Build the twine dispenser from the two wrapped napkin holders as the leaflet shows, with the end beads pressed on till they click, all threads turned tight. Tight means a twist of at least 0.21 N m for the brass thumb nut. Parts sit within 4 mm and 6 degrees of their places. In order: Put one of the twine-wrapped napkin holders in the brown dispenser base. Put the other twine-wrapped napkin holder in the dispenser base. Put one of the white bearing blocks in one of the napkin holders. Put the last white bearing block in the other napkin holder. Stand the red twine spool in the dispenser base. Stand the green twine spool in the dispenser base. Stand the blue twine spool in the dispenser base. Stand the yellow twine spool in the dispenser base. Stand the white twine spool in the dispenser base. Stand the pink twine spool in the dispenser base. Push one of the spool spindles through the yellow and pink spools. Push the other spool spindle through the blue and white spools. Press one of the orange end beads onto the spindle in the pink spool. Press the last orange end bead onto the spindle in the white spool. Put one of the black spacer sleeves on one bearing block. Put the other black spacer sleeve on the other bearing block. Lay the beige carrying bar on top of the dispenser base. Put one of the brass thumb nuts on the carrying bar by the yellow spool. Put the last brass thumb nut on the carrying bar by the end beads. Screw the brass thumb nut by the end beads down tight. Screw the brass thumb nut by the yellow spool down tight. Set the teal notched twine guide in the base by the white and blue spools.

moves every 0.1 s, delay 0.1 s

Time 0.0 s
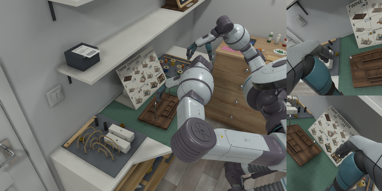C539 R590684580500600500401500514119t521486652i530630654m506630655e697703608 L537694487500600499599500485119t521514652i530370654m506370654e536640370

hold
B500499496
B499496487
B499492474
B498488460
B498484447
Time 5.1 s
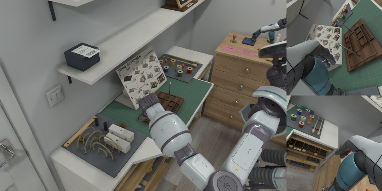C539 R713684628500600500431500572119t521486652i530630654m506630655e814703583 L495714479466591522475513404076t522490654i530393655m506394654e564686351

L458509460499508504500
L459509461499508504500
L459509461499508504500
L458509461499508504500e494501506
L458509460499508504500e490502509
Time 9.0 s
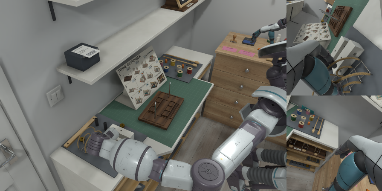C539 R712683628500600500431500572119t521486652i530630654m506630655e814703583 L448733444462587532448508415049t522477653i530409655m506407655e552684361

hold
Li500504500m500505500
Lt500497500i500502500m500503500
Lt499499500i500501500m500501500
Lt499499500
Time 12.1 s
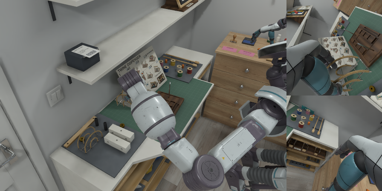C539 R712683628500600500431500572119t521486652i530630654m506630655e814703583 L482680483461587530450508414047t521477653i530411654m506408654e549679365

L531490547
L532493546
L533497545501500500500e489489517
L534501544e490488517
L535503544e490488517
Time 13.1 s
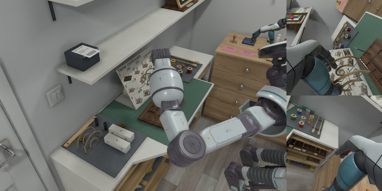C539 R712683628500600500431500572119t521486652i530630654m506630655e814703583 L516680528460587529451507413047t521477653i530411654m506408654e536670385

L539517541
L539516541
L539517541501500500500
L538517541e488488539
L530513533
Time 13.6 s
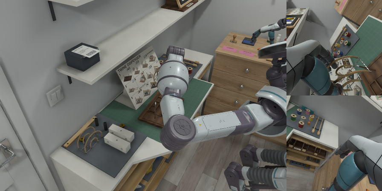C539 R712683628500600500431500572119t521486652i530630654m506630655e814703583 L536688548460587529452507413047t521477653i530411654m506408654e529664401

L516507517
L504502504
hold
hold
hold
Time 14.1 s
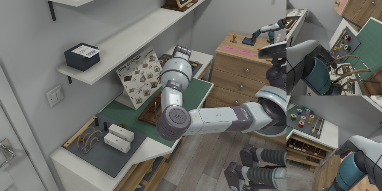C539 R712683628500600500431500572119t521486652i530630654m506630655e814703583 L544692557460587529452507413047t521477653i530411654m506408654e526662410

hold
L499506501496501502500
L499514502493502504500
L499527503494502503500
L500538502497501502500
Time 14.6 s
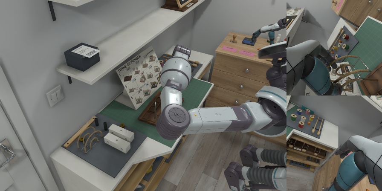C539 R712683628500600500431500572119t521486652i530630654m506630655e814703583 L543694557458587526450502413047t521477653i530411654m506408654e526661412

L500545500e498514499
L500547499e499512498
L500547499500500500500
L501547500
L500537501
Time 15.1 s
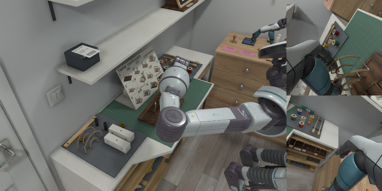C539 R712684628500600500431500572119t521486652i530630654m506630655e814703583 L543716557457587524450499414047t521477653i530411654m506408654e525667413

L500526500
L500512499
L501504499
hold
hold
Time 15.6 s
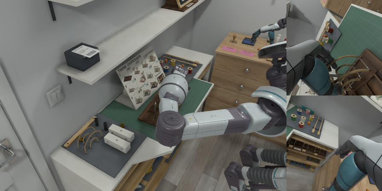C539 R712683628500600500431500572119t521486652i530630654m506630655e814703583 L543727557457587524450499414047t521477653i530411654m506408654e524672413

hold
L499501500499500500500
L499503501
L500505501
L500506500
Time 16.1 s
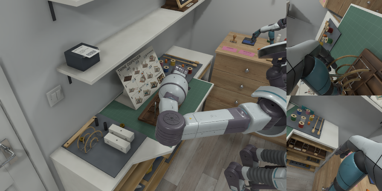C539 R712683628500600500431500572119t521486652i530630654m506630655e814703583 L543728557457587523450498414047t521477653i530411654m506408654e524672413

L500506500
L500506500
L500504500i500498500
hold
Lt500499500i500498500
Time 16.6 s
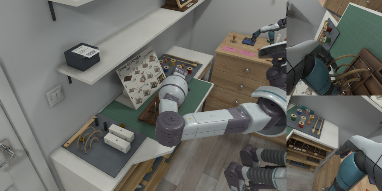C539 R712683628500600500431500572119t521486652i530630654m506630655e814703583 L543731557457587523450498414047t521477653i530411654m506408654e524673413

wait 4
Lt500502500i500497500m499497500
Lt500506500i500494500m499494500
Lt500509500i500491500m500491500
Lt500510500i500490500m500490500
hold
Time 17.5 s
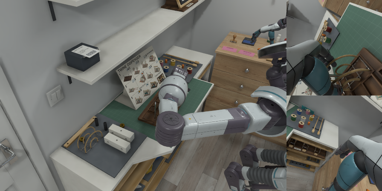C539 R712683628500600500431500572119t521486652i530630654m506630655e814703583 L543731557457587523450498414058t521481653i530403654m506402655e524673413

Lm500497500
hold
hold
L500494500
L500477500
L500462501500499500500t500502500i500498500m500498500
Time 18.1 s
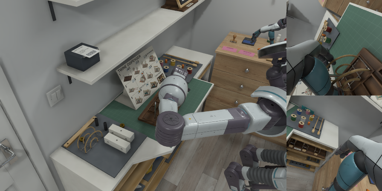C539 R712684628500600500431500572119t521486652i530630654m506630655e814703583 L543730557457587523450498414072t521488653i530396654m506396654e524673413

L500461502501495498500
L499470504501491496500e500488504
L498480505502486495500e500488506
L494486504503482494500
L485490496503480493500
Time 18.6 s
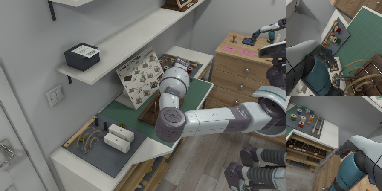C539 R712683628500600500431500572119t521486652i530630654m506630655e814703583 L543715558458589520460502409075t521490653i530394654m506394654e524668415

L476490487503482493500
L471491480503485495500
L470493477502489496500
L466493474501490497500
L462492472501490497500e510504469
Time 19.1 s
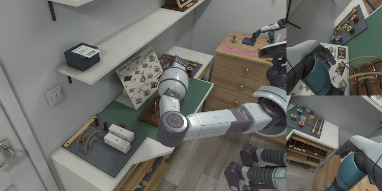C539 R712683628500600500431500572119t521486652i530630654m506630655e814703583 L532710552463592513488509401075t521490653i530394654m506394654e526669407

Re501497499 L458492468502490497500e512504467
L455492464502491497500e514505467
L454493462501491497500
L453491462501490497500
L453492463501490497500
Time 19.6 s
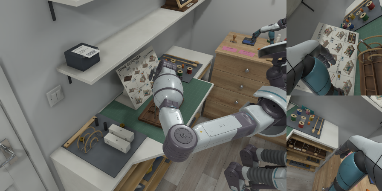C539 R712683628500600500431500572119t521486652i530630654m506630655e814703583 L511706536467594510505512401075t521490653i530394654m506394654e532672391

L453493463501490497500
L453496462501490497500
L453498462501490497500
L454501462502489496500
L454502462502488496500
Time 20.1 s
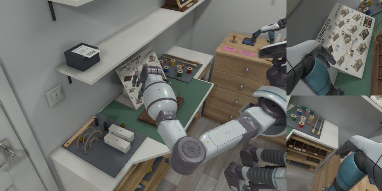C539 R712683628500600500431500572119t521486652i530630654m506630655e814703583 L487703517471596506522513403075t521490653i530394654m506394654e538676380

L454504462502486496500
L454507461502485495500
L455510462502485495500
L455512461502485495500
L455513461502485496500
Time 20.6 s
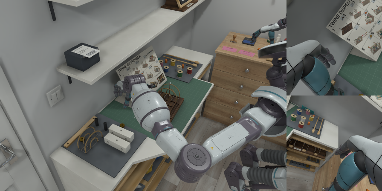C539 R712683628500600500431500572119t521486652i530630654m506630655e814703583 L465706498479598504545514412075t521490653i530394654m506394654e542679374

L455513461502485496500
L455514461502485496500
L455514461502485495500
Re500500501 L455515461502485495500e497497504
L455515462502485495500
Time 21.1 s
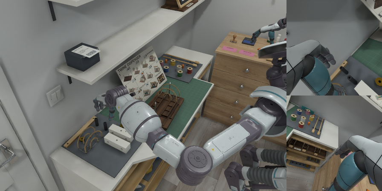C539 R712683628500600500431500572119t521486652i530630654m506630655e814703583 L442713478487599504567512427075t521490653i530394654m506394654e543680373

L453514461502484496500
L458514464502486496500
L476508479501492498500
L492503493
hold
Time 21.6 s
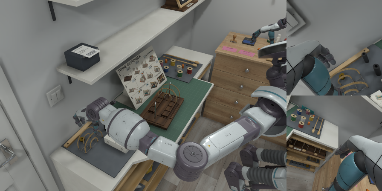C539 R712683628500600500431500572119t521486652i530630654m506630655e814703583 L423720461495600505583507444075t521490653i530394654m506394654e540679377

hold
L499516502
L497532503
L497536502
L498525502
